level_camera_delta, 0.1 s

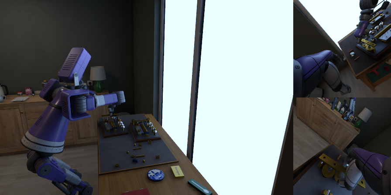R -354 651 1689, 0 100 0, -35 0 93, 9, tips 18 30 107, 18 63 108, 6 45 63, -10 43 56. L -575 544 1828, 0 100 0, -97 0 -26, 70, tips 15 -4 124, 24 -89 125, 7 -89 125, -10 -40 66. Base. Camera 748, 0 27 96, 100 0 0

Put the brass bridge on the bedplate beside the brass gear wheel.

R501501500499499500491t500511495i502488493m500500500r500500500 L500500500500500500501t500500500i500500500m500500500r500500499
